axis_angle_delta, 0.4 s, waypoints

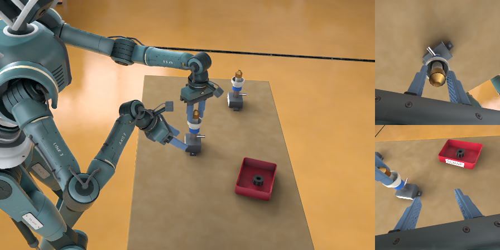R 503 -169 969, 74 16 -65, 21 -98 0, 65. L 581 -17 953, 0 0 -100, -86 -52 0, 38. Base. Camera 259 -1529 1997, 16 80 -57, 99 -15 6

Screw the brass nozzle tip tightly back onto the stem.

right position: 0.0 0.0 0.0
left position: 0.0 0.1 0.1; rotation: -0.06 -0.03 -1.00 0.3; gripper: 0.0
base: 0.0 0.0 0.0
